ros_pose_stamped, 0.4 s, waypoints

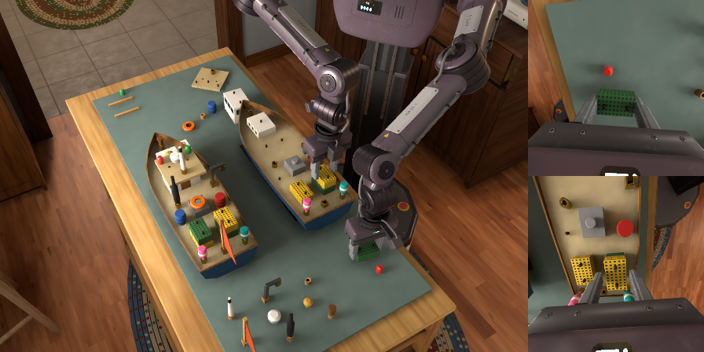R 511 -12 141, 0 0 -100, -80 60 0, 45. L 636 144 45, 0 0 -100, 67 -74 0, 57. Base. Camera 1394 213 1135, -61 -27 -75, -39 92 -1
right_pose: {position: {x: 0.5106, y: -0.0124, z: 0.1413}, orientation: {x: 0.445, y: -0.895, z: 0.000, w: 0.001}}
right_gripper: {position: 0.0451}
left_pose: {position: {x: 0.6357, y: 0.1435, z: 0.0451}, orientation: {x: -0.933, y: -0.360, z: -0.002, w: 0.002}}
left_gripper: {position: 0.0571}
base: {forward: 0.0000, left: 0.0000, turn_left: 0.000}

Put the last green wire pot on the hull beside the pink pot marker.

right_pose: {position: {x: 0.5089, y: -0.0466, z: 0.1721}, orientation: {x: 0.477, y: -0.879, z: 0.000, w: 0.000}}
left_pose: {position: {x: 0.5801, y: 0.1480, z: 0.0990}, orientation: {x: -0.962, y: -0.273, z: 0.000, w: 0.001}}
left_gripper: {position: 0.0485}
base: {forward: 0.0000, left: 0.0001, turn_left: 0.000}
